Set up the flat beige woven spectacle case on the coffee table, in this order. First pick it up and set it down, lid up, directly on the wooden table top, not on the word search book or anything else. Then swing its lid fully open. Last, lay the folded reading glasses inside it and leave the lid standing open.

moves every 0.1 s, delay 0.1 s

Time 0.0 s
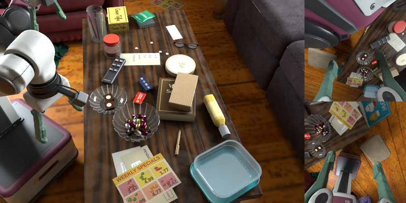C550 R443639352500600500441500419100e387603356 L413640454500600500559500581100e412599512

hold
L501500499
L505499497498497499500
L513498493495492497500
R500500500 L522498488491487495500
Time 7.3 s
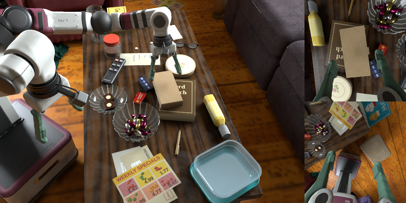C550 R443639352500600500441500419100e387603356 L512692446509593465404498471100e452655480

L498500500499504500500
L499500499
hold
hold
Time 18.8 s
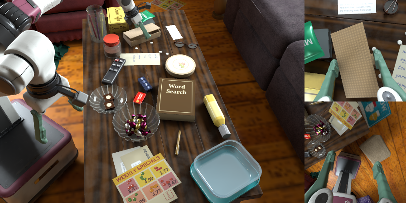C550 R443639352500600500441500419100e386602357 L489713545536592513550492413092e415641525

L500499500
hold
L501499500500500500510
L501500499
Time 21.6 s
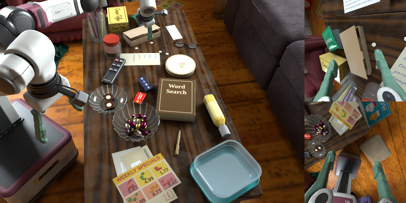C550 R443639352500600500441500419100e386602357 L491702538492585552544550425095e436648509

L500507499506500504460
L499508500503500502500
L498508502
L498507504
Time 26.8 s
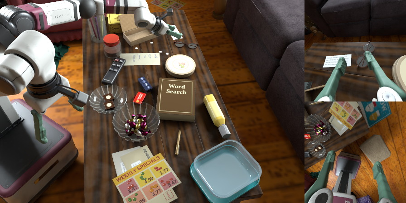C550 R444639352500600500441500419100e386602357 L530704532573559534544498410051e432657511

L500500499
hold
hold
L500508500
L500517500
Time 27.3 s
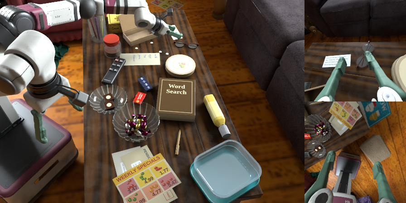C550 R444639352500600500441500419100e386602357 L530704532573559534544497410051e432657511

L501522499
L501523499
L500518500
L500511500
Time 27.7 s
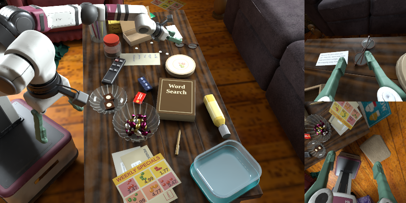C550 R444639352500600500441500419100e386602357 L530713532573559534544497410051e433663507

L500505500
hold
L499500500
hold
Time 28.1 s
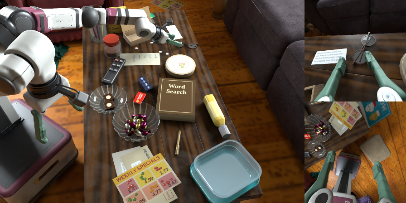C550 R443639352500600500441500419100e386602357 L530716532573559534544497410051e434665505

hold
L500500500500500500466
hold
hold
hold
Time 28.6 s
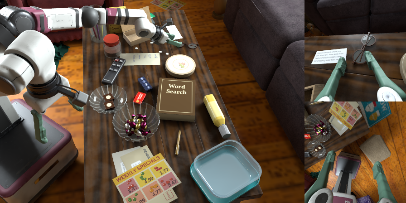C550 R443639352500600500441500419100e386602357 L530716532573559534544497410050e434665506

hold
L500500500
hold
hold
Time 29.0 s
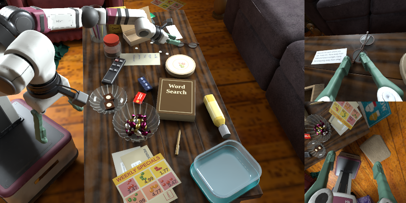C550 R443639352500600500441500419100e386602357 L530716532573559534544497410024e434665506

hold
hold
hold
hold
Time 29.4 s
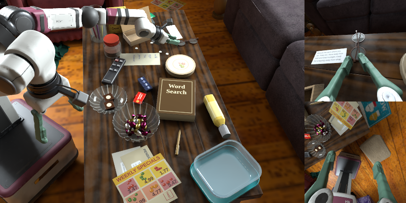C550 R443639352500600500441500419100e386602357 L530716532573559534544497410017e434665505

L500499500500500500520
hold
hold
hold
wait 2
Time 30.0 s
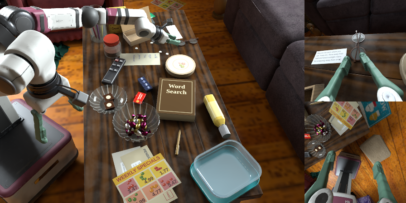C550 R443639352500600500441500419100e386602357 L530716532573559534544497410029e434665506

hold
hold
L501499500501500499500
L503497500502499497500
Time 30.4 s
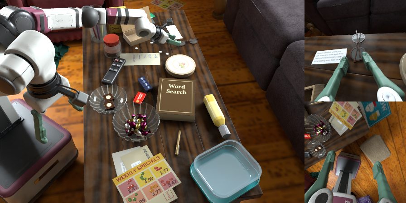C550 R443639352500600500441500419100e386602357 L530716532573559534544498410037e434665506

L506497500503498495500
L508498500504498494500
L508500501504498494500
L506501501504498495500
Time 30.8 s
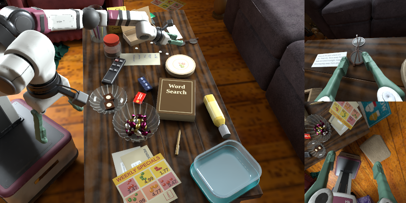C550 R443639352500600500441500419100e386602357 L533715532577551539546498411037e435665504

L503502500503499497500
hold
hold
hold
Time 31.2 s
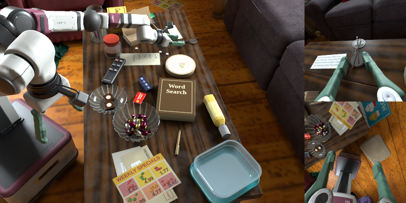C550 R443639352500600500441500419100e386602357 L534716532578547541547500412037e437666501

L500499500500500500475
hold
hold
hold
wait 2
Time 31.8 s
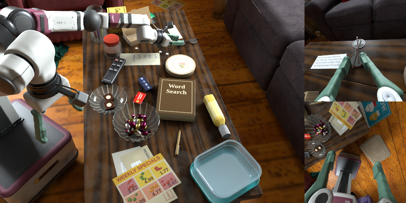C550 R443639352500600500441500419100e386602357 L534716532578547541547500412022e436666501

L500500500
hold
hold
hold
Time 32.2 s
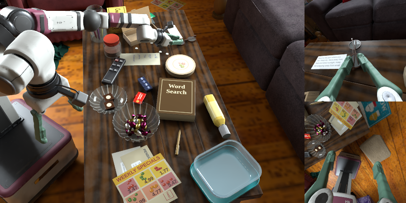C550 R443639352500600500441500419100e386602357 L535715532578547541547500412014e437666501

L496502498498500502500
L491502495497501504500
L486502493497502506500
L483503492496503508500
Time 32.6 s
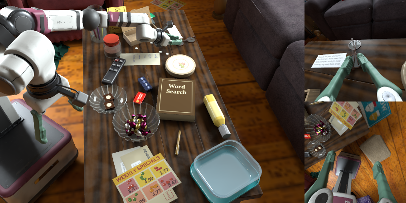C550 R443639352500600500441500419100e386602357 L533715531577550540547499411013e435666504

L481503492495503509500
L480504492495503509500
L480504494496502509500
L480504495496501509500
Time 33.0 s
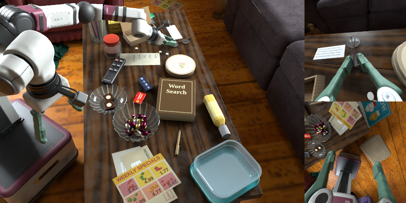C550 R443639352500600500441500419100e386602357 L525715528572561534543499410012e429662511

L481504497496501508500
L488504499
hold
hold
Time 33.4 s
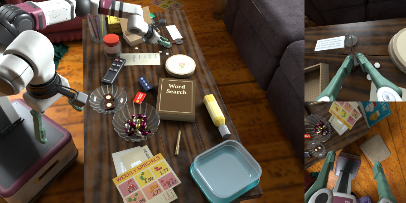C550 R443639352500600500441500419100e386602357 L518716526566569530541499409012e426658516

L500501500500500500500
hold
hold
hold
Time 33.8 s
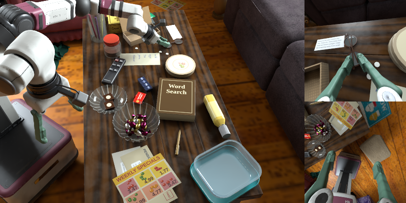C550 R443639352500600500441500419100e386602357 L518716526566569530541500409012e426658516

hold
L501501500500500500516
hold
hold
hold
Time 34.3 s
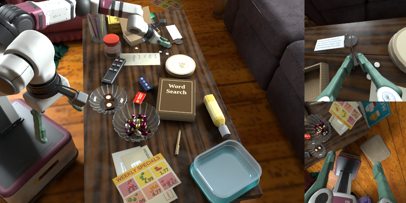C550 R443639352500600500441500419100e386602357 L518716526566569530541500409013e426658516

hold
hold
hold
L503498503500499500500
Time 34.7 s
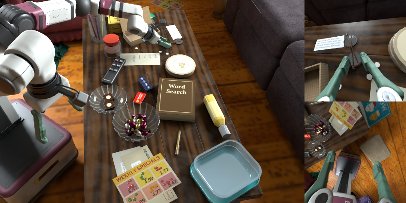C550 R443639352500600500441500419100e386602357 L518716526566569530541500409028e426658516

L508497506500498500500
L513498508501497499500
L515499510501496498500
L516501510501496499500
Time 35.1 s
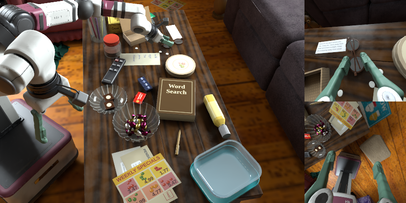C550 R443639352500600500441500419100e386602357 L522715529565568532545500411028e428660513

L515503509501497499500
L510505506501498499500
L505506504
L502505502
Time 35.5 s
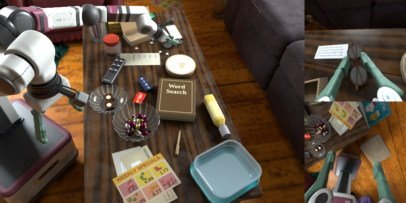C550 R444639352500600500441500419100e386602357 L528717532565567536548500412028e435663505

hold
L500502500
hold
L500502500500499500490
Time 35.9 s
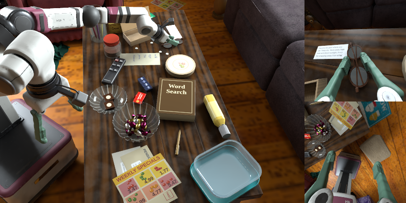C550 R443639352500600500441500419100e386602357 L528717532565567536548500412028e436663504

L500501500500499500490
L500501500500500500472
hold
hold
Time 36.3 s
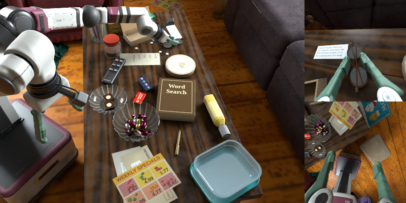C550 R443639352500600500441500419100e386602357 L528717532565567536549500413021e436663504

hold
hold
hold
hold
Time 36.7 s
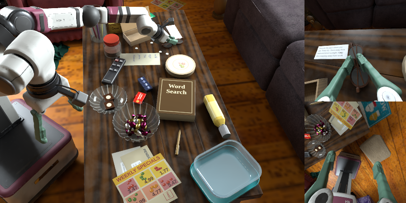C550 R443639352500600500441500419100e386602357 L528717533565566536549500413008e436663504

hold
hold
hold
R501499501 L500502500
R501494501e500493500 L500497500e500494499
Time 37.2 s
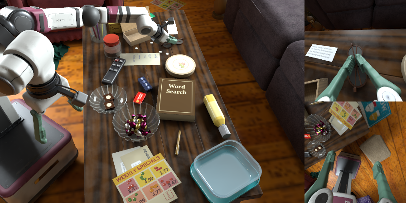C550 R443639352500600500441500419100e386602357 L528717532565566536549500413002e436663504

R500485500e500484500 L500488500e500485499
R500478500e500481499 L500478500e500479500
R499477499e501480499 L499475500e500477501
R500481499e500478501 L499480500e500480500
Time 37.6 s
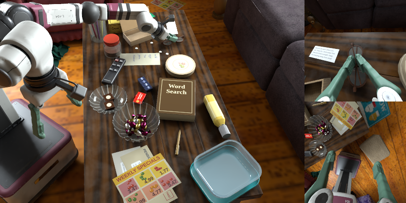C550 R443633352500600500441500419100e386597357 L528712532565567536549500413002e436657504

R501489500e500485501 L500489500e500487499
hold
hold
hold
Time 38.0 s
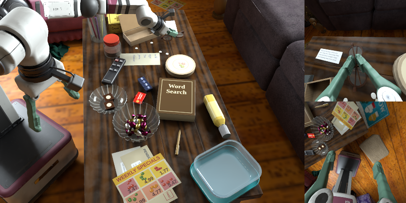C550 R444627352500600500441500419100e387590357 L528706532565567536549500413002e436652504

hold
hold
L494497503
L486496506500498501500
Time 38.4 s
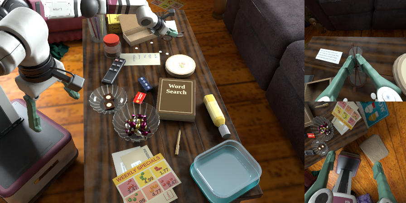C550 R444627352500600500441500419100e386591357 L528706532565567536549500413002e436652504

L476494510499497501500
L469493513499497501500
L463494514499496501500
L461496515498495502500
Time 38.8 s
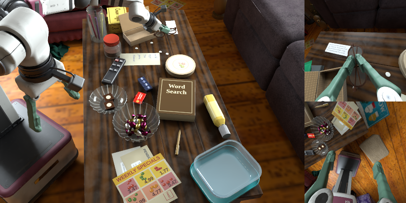C550 R444627352500600500441500419100e386591357 L517704538563568539552500415002e427647514

L460498516498495502500
L461500516499495502500
L464501514499496502500
L468502512499496502500
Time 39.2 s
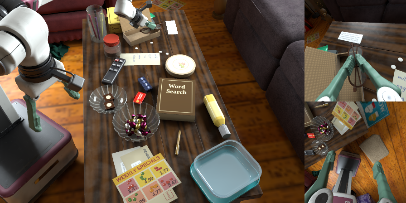C550 R444627352500600500441500419100e387591357 L500703544559570542558500419002e418634524

L476502509
L485501506500498501500
L493500503
L497500502500499500500
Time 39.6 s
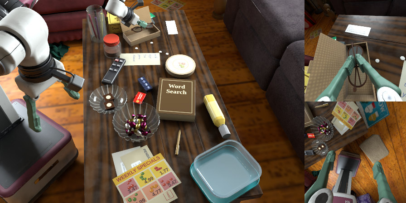C550 R444627352500600500441500419100e386590357 L491704548556571543561500421002e416624525

hold
hold
hold
L500505500
L500511499501500499500
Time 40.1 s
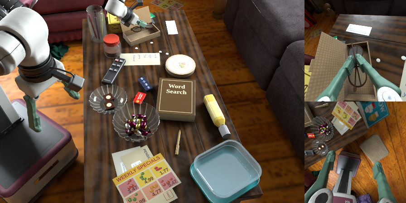C550 R444627352500600500441500419100e386590357 L490704548556571543561500421002e416624525

L500515499
L500517499501500499500
L500517499501500499500
L500515499
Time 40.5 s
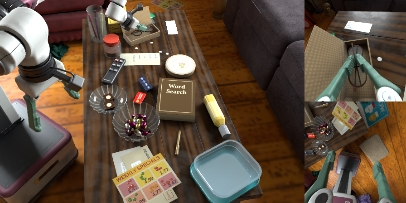C550 R444627352500600500441500419100e386590357 L490710548556570544562500421002e414632526

L500510500500500499500
L500506500
L500503500
hold
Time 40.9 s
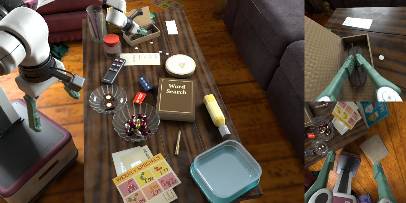C550 R444627352500600500441500419100e386591357 L490715548557569544562500421002e413639526

hold
hold
L499499500500500500514
hold
L500500499
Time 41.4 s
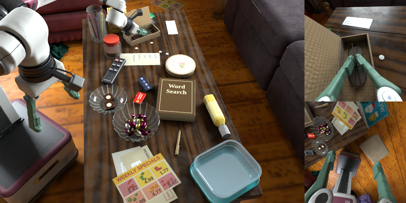C550 R444627352500600500441500419100e386591357 L490716548557569544562500421002e413639526

hold
L500500500
hold
L500496500
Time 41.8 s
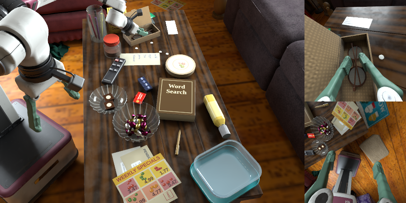C550 R444627352500600500441500419100e386591357 L490716548557569544561500421020e413639526

L500490500
L500482500
L501474499
L507470492498500503500
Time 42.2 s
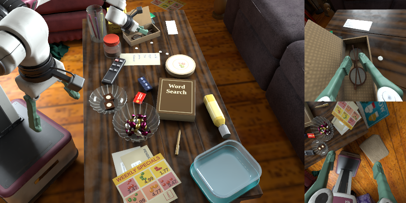C550 R444627352500600500441500419100e386591357 L490711548557569544561500421020e414634526

L516471483496500506500
L522473478494500508500
L524475477493500508500
L520479479494501507500
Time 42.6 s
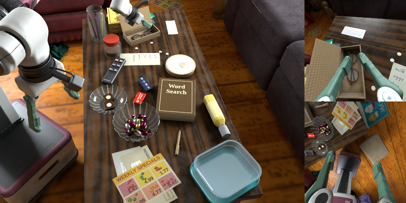C550 R444627352500600500441500419100e386590357 L498697540550577540562500421020e420623522

L514485484496501505500
L508491491497500503500
hold
L501500499
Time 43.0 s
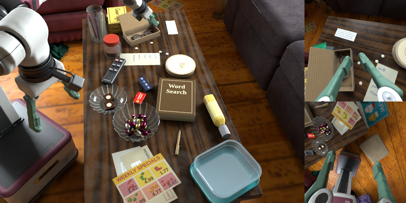C550 R444627352500600500441500419100e386590357 L503692534545582535561500421020e423625521

R499500500
L500500500
Re500501499
hold
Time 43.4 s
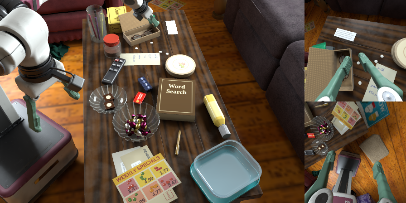C550 R443627352500600500441500419100e386590357 L503692534545582535561500421020e423625521

hold
hold
hold
hold
